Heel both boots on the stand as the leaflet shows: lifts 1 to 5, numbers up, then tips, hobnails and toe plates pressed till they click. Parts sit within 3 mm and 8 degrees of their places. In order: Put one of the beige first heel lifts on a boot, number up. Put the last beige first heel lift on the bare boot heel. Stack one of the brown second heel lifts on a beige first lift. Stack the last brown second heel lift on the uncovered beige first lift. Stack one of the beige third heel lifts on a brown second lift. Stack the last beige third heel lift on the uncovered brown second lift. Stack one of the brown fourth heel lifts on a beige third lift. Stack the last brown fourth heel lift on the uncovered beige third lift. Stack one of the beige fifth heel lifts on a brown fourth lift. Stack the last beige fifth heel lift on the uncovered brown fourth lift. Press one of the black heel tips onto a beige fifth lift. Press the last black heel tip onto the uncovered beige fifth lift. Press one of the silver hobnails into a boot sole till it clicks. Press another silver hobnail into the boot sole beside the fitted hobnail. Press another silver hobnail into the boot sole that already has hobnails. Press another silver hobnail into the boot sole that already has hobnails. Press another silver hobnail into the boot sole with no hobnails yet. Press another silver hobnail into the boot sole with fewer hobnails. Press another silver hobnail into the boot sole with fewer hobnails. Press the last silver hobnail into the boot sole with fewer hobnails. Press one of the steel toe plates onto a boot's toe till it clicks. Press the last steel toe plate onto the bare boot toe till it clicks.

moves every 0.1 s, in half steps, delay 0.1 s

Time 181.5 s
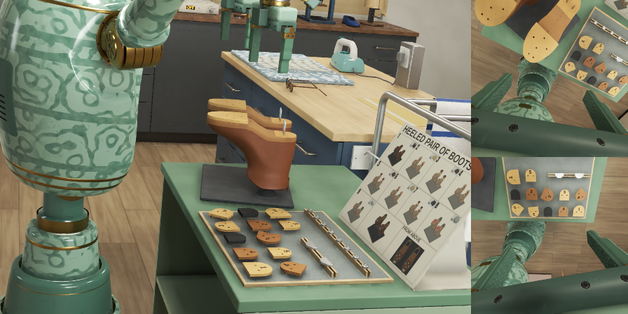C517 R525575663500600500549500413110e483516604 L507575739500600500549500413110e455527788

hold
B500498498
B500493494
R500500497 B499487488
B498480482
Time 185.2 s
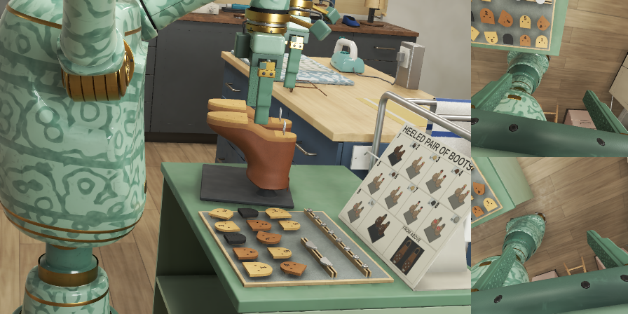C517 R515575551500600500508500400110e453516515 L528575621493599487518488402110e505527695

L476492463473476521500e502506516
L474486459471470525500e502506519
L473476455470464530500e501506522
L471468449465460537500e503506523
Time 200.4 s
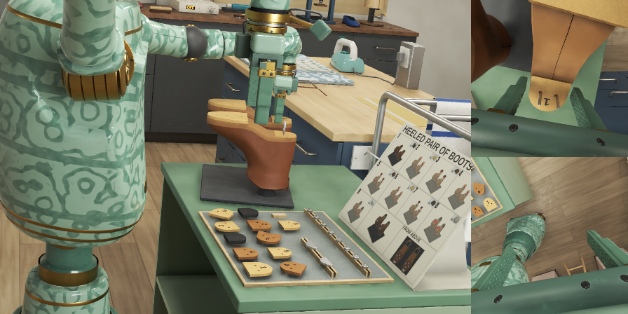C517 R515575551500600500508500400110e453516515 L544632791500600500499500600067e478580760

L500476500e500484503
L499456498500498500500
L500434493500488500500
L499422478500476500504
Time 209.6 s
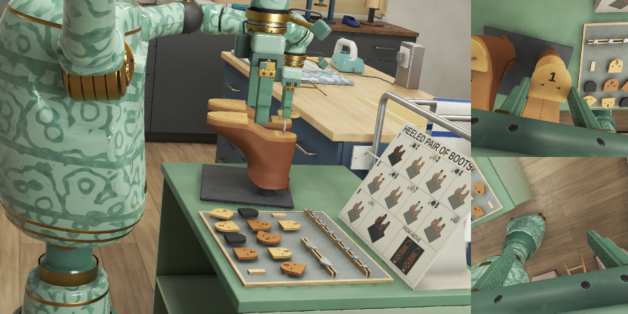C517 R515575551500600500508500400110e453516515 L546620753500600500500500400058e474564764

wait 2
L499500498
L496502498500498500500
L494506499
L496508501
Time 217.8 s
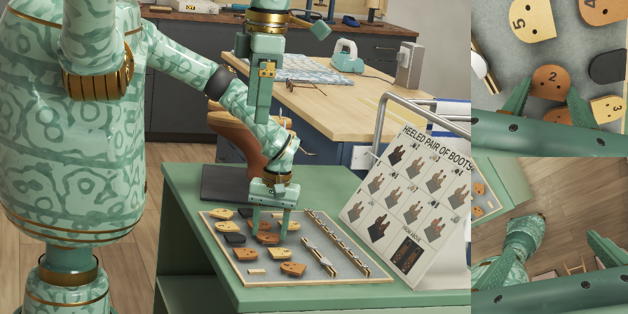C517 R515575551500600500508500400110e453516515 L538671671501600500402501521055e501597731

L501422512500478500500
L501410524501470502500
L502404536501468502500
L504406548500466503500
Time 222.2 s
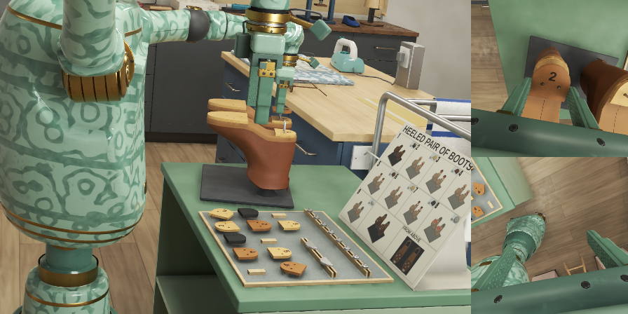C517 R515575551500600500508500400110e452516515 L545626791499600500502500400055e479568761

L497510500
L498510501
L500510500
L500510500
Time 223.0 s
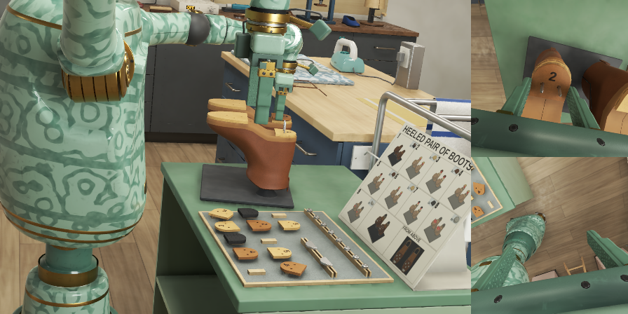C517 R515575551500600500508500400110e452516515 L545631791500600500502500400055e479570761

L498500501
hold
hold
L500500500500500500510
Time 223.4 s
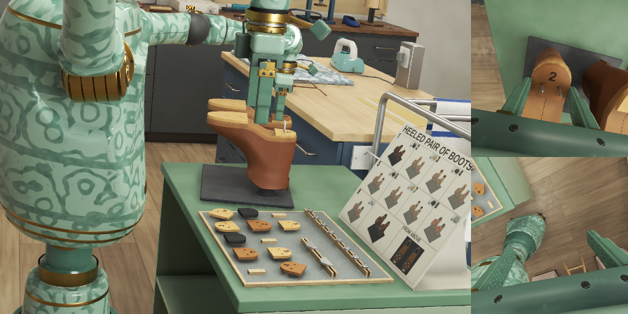C517 R515575551500600500508500400110e452516515 L544631791500600500502500400055e479570761

hold
hold
hold
L499494498
L499478498
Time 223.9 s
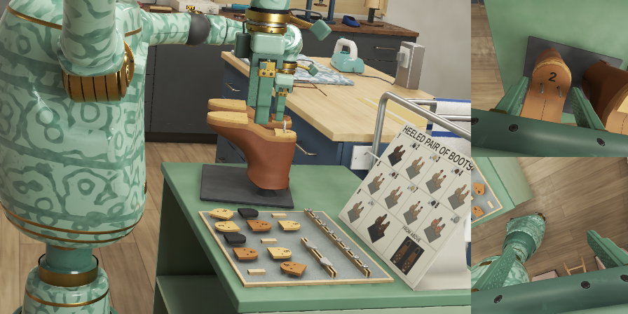C517 R515575551500600500508500400110e452516515 L545631791499600500502500400065e479570761

L499458498
L498438491500498500500
L496428475500496500504
L492438443500494500500
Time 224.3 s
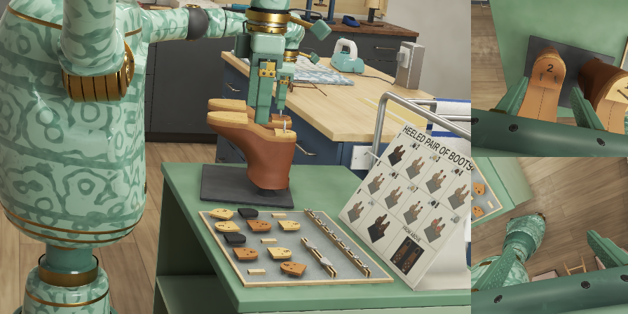C517 R515575551500600500508500400110e452516515 L544618788500600500503500400069e476566763

L487452414500494500500
L485470398
L485484391498496501500e477484510
L485496388498494501500
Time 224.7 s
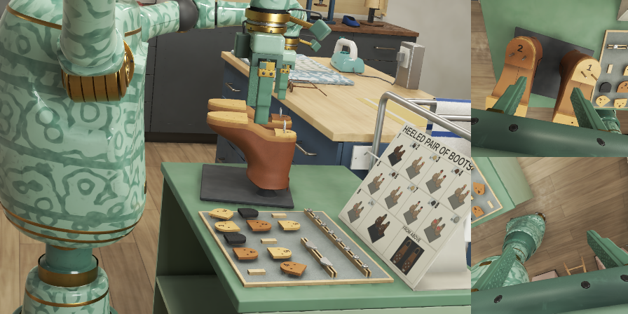C517 R515575551500600500508500400110e452516515 L541611767500600501507501400069e469562766

L483504389498494501500
L485512391497494502500
L485516391497494502500
L485524391498494501500
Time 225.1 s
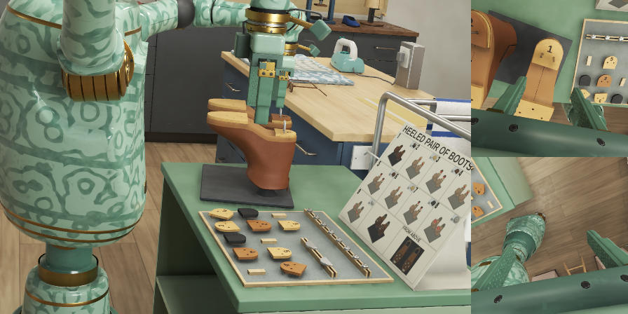C517 R515575551500600500508500400110e453516515 L538613744500600501511501401069e470561766

L484530394497496500500
L484536394497496500500
L485542395498494501500
L485550401498494501500
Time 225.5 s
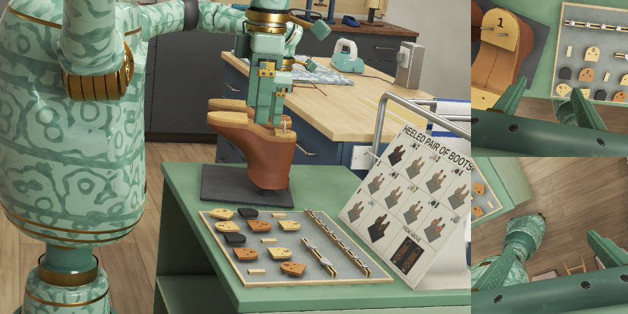C517 R515575551500600500508500400110e453516515 L535620721500600501515501401069e477562762

L486556405498496501500
L486564410497496500500
L487570417499494498500
L487580424499494498500
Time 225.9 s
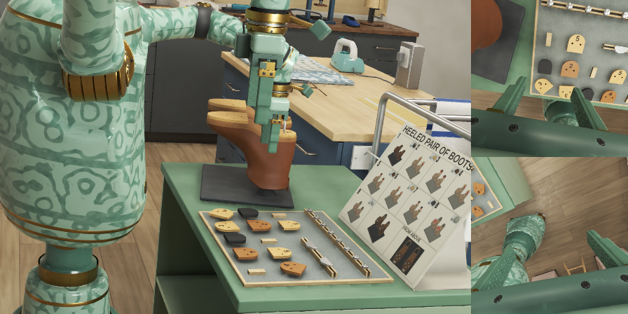C517 R515575551500600500508500400110e453516515 L533634701500600501519501402069e487567755

L490588434499496498500
L492594446500496500500
L491598459498494501500
L495588474497494500500
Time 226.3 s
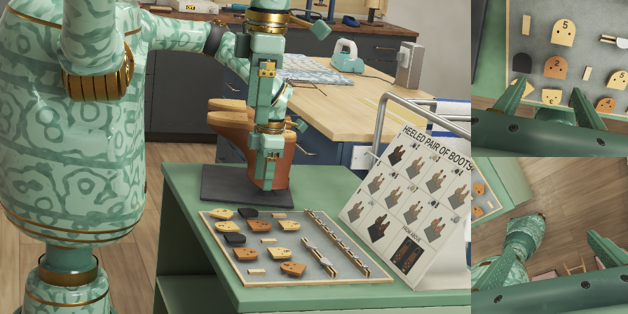C517 R515575551500600500508500400110e453516515 L531654689499600501523501403069e495577747

L496572485499496498500
L498552494499496498500
L499534498e502514493
L498516501
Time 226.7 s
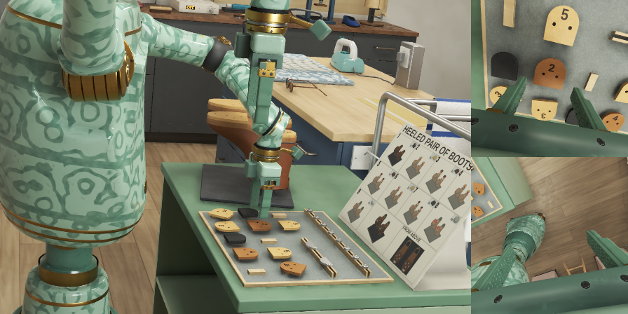C517 R515575551500600500508500400110e453516515 L531666687499600500526500403069e496584744

hold
hold
L499502498500498500500
L500512500
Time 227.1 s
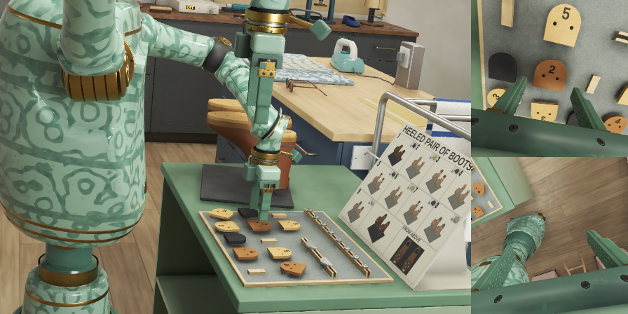C517 R515575551500600500508500400110e452516515 L531667687499600500527500404069e496584744

L498522501
L498526501500500497500
L498526501
L498520501
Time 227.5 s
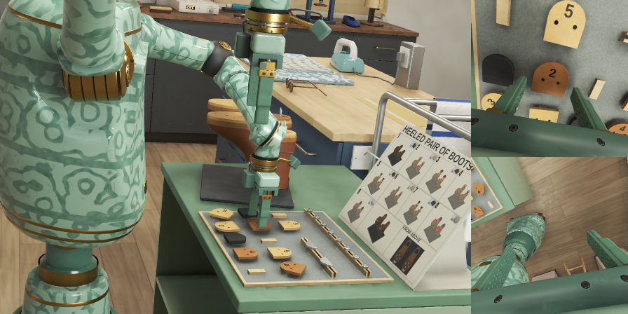C517 R515575551500600500508500400110e453516515 L531673688500600500527500404069e496587743

L500512500
L500506500
hold
hold
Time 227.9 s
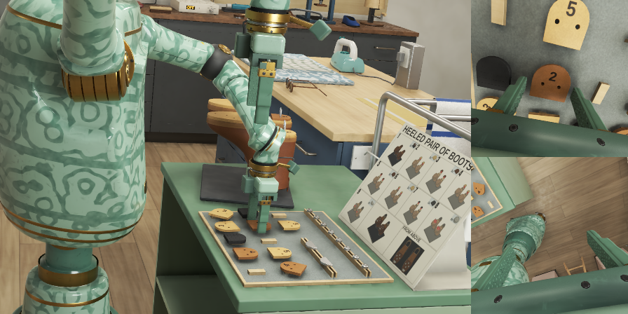C517 R515575551500600500508500400110e453516515 L531674688500600500527500404069e496588743

L500500500500500500460
L500500500500500500460
L499498498500500500460
L499498498500500500490
L500500500500500500490
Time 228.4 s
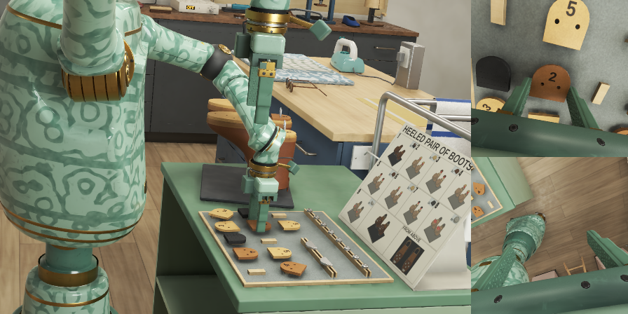C517 R515575551500600500508500400110e453516515 L531674687500600500527500404055e496588743

L498500501500500500490
hold
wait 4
L500480500
L501460502
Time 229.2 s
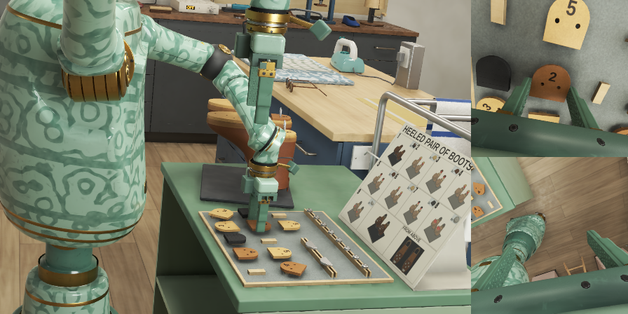C517 R515575551500600500508500400110e453516515 L530674688500600500527500404055e496587743

L502440503500502500500
L502424506500504500500
L503408513498506501500
L503400520500506503500
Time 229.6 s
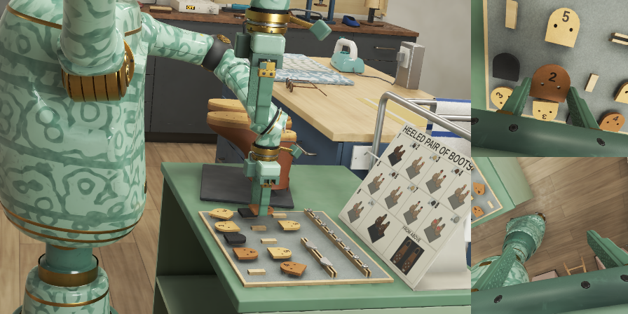C517 R515575551500600500508500400110e453516515 L531660689501600500525500403055e494578748

L506400531501508502500
L510404540501508502500
L512410552500506503500
L513416560500506503500
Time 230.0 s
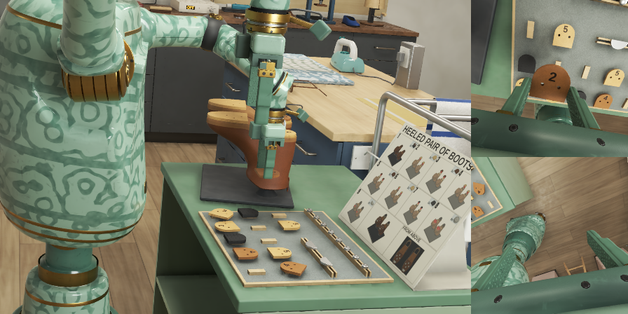C517 R515575551500600500508500400110e453516515 L533638696501600500519500402055e489567754

L516426571500508500500
L519434581500508500500
L520446588501508502500
L520456593501508502500
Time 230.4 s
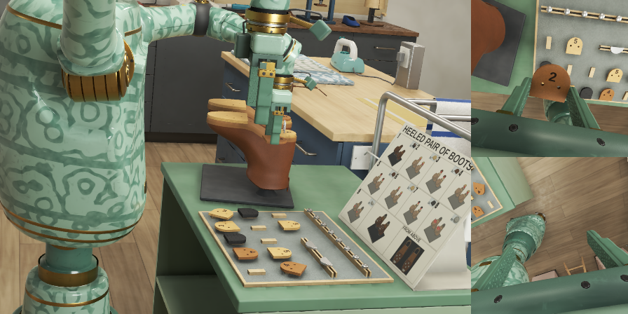C517 R515575551500600500508500400110e452516515 L536623713501600499514499401055e480562760

L521468597500506500500
L522478601500506500500
L522490604503508500500
L521502600503508500500
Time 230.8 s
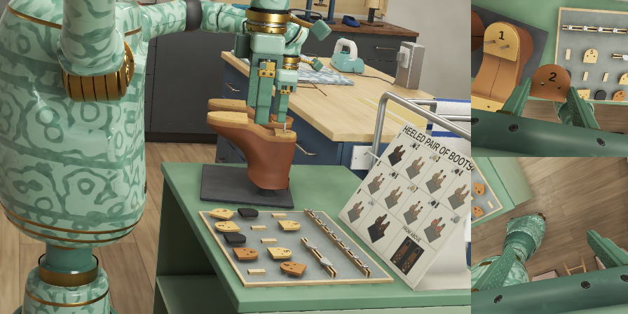C517 R515575551500600500508500400110e452516515 L541616734500600499508499400055e474562763

L518512587502506499500
L514518567502506499500
L508522544502506499500
L505520524502506499500
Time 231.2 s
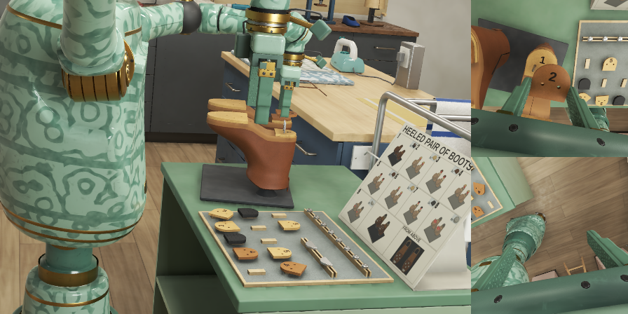C517 R515575551500600500508500400110e452516515 L544619751500600500503500400055e473565764

L503512510
hold
hold
hold
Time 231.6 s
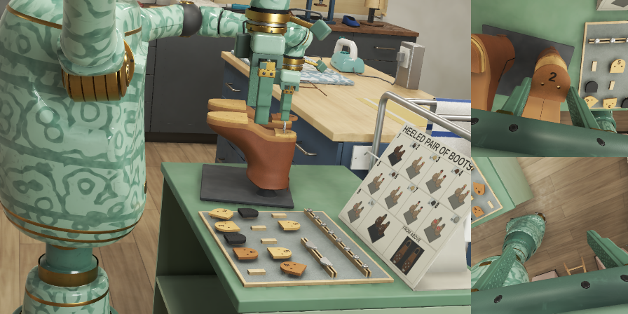C517 R515575551500600500508500400110e453516515 L545621753500600500501500400055e473565764

L499502498
L497504500
L498506501
L500508500
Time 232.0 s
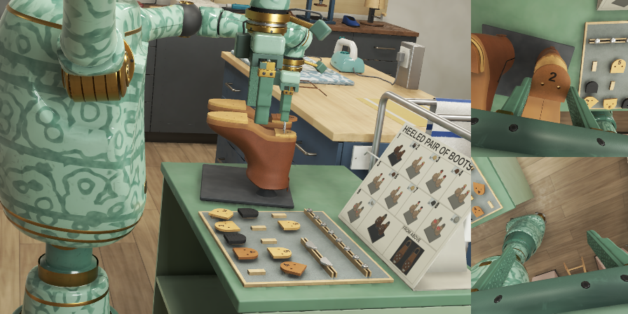C517 R515575551500600500508500400110e453516515 L545622753500600500501500400055e473566764

L499510498
L497510500
L498510501
L500510500
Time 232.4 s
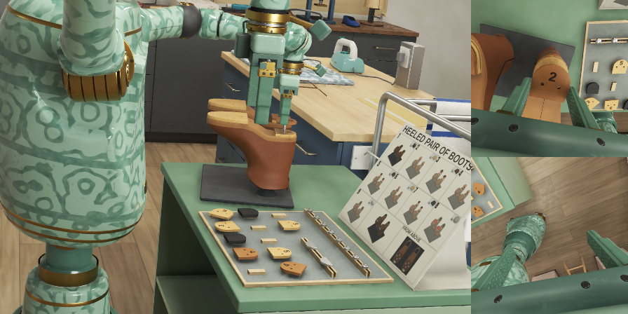C517 R515575551500600500508500400110e453516515 L545625753500600500501500400055e473567764

L500510500
L500510500
L499510498
L499510498
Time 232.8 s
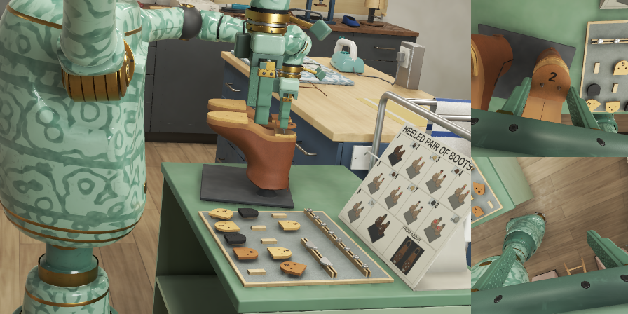C517 R515575551500600500508500400110e453516515 L545627753500600500501500400055e474568764

L498510501
L498510501
L498510501
L500510500
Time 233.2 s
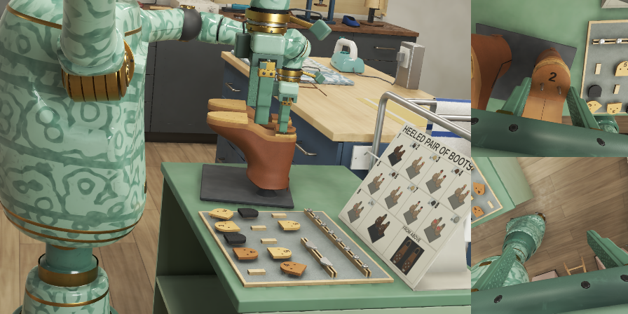C517 R515575551500600500508500400110e453516515 L545630753500600500501500400055e473569764

L500508500
L499504498
hold
hold
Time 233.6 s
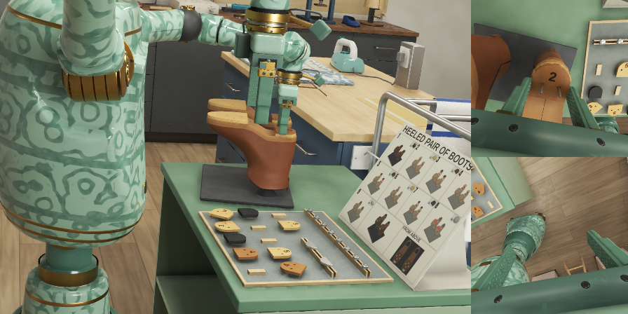C517 R515575551500600500508500400110e453516515 L545631753500600500501500400055e473569764

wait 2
L498500501500500500511
hold
L500500500
hold
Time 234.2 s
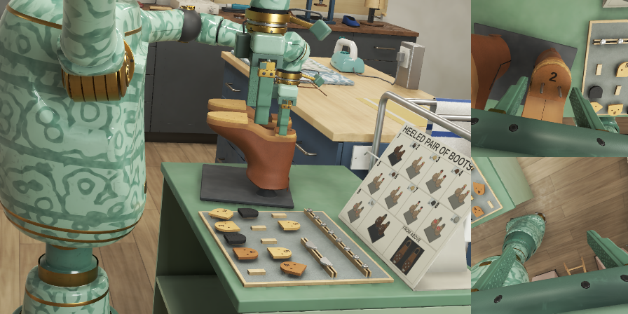C517 R515575551500600500508500400110e453516515 L545631753500600500501500400066e473569764

L500492500
L500474500
L499454498500496500500
L496436491500486500500e496466501
L488430474500478500500e494466502
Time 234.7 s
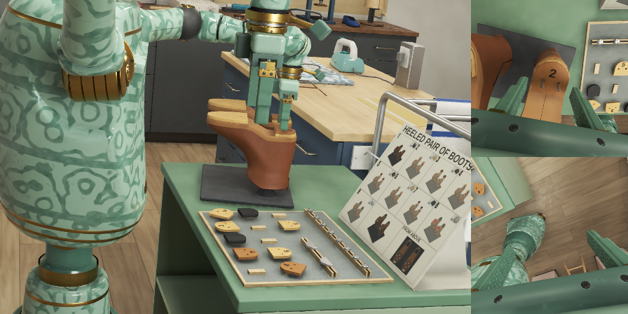C517 R515575551500600500508500400110e453516515 L545624753500600500504500400066e473565764

L478446444500474500500e494474502
L468472416498470501500
L464498404498468501500
L463520402500468500500
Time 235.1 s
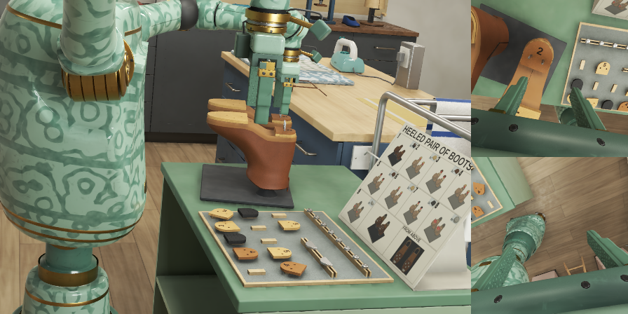C517 R515575551500600500508500400110e453516515 L539615739501600500524500403066e471561765

L461534406500468500500
L458544412498470501500
L452554418498470501500
L449562430498468501500
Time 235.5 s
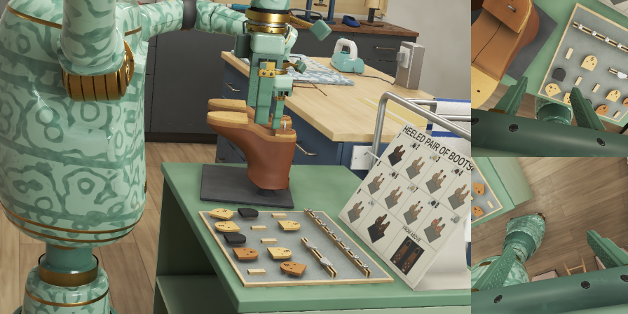C517 R515575551500600500508500400110e453516515 L531623719501600501547500412066e474562764

L445570438498468501500
L444574447498470501500
L446578458500470500500
L449584466499470498500
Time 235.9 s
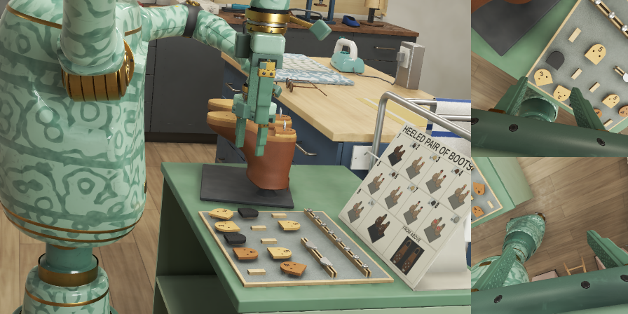C517 R515575551500600500508500400110e453516515 L519639707500600500567500425066e477568762

L452590474499470498500
L461590482500468500500
L476580488500468500500
L487564493499470498500
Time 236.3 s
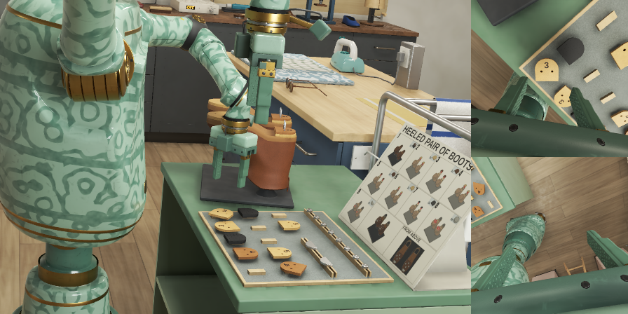C517 R515575551500600500508500400110e453516515 L510658701500600500582500443066e479577760

L493544498499474498500
L497526500500482500500
L500512500500490500500
hold
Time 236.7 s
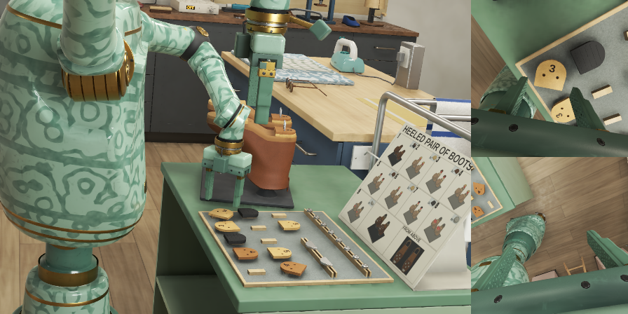C517 R515575551500600500508500400110e453516515 L509667701500600500591500458066e480581759

hold
hold
L498510501
L498524501
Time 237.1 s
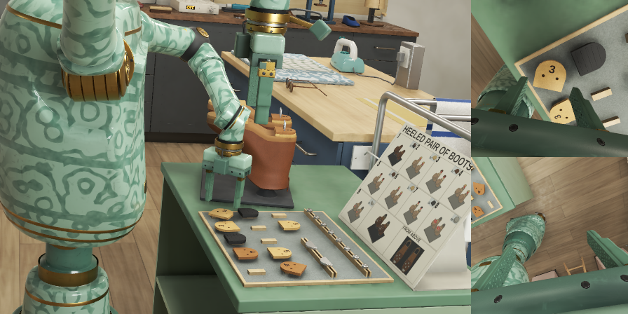C517 R515575551500600500508500400110e453516515 L509668701500600500591500459066e480581759

L498528501500502500500e508510491
L500524500
L500518500
L498514501
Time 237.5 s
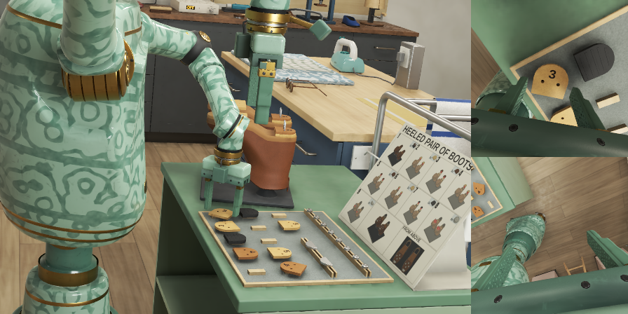C517 R515575551500600500508500400110e453516515 L509674701500600500591500458066e481584758

hold
hold
L500498500502500499460
L500500500500500500460
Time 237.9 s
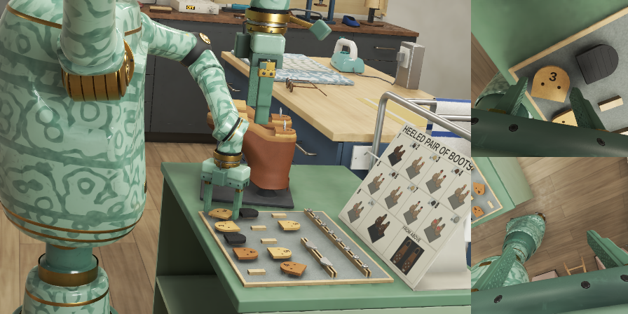C517 R515575551500600500508500400110e453516515 L509674701500600500591500458052e481584757

L500500500500500500460
L500500500500500500490
L500500500500500500490
L500500500500500500490
hold
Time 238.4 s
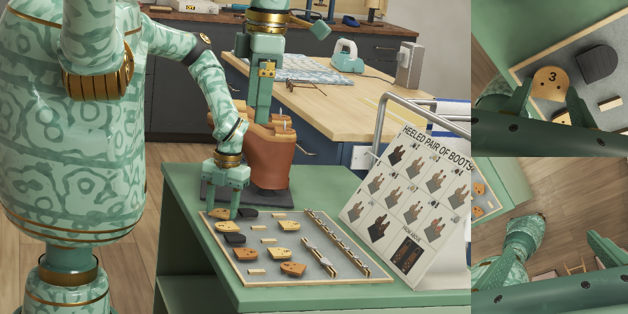C517 R515575551500600500508500400110e453516515 L509674701500600500591500458052e481584757

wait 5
L498500501
hold
hold
L500482500
L500462500
L501440502500506500500
L501424504500514500500
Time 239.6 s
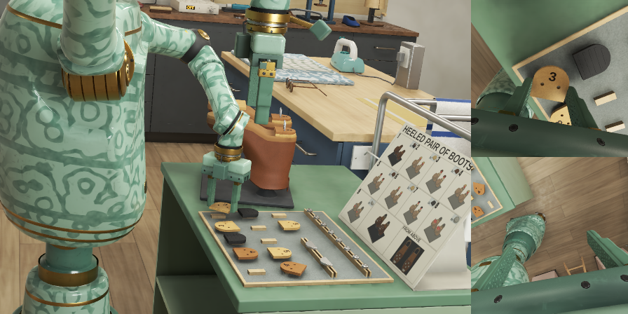C517 R515575551500600500508500400110e453516515 L509667701501600500590500457052e480580759

L504408512500520500500
L508400517498522501500
L510400523500524503500
L514400532501524502500
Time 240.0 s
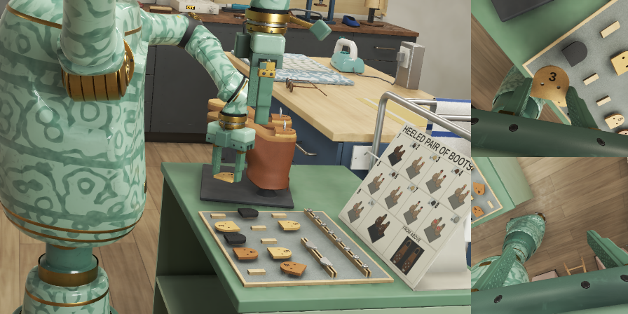C517 R515575551500600500508500400110e453516515 L511646705501600500582499443052e474570764

L519406541501524502500
L520412550500524503500
L523418560498524501500
L528426569500524500500
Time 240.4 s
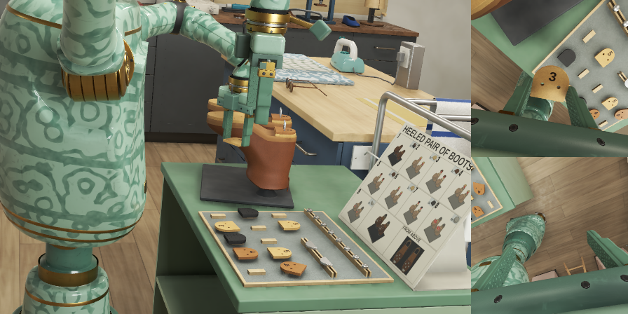C517 R515575551500600500508500400110e453516515 L515626716500600499570499429052e465564768

L532436579501524502500
L534446585501522502500
L536456590500522500500
L538466592502524499500
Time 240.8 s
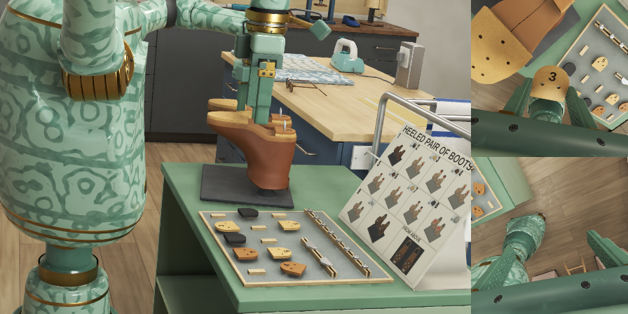C517 R515575551500600500508500400110e453516515 L522614734500600499557499418052e459562769

L537476595502524499500
L538482599502524499500
L538492599502524499500
L540500598502524499500e519496495
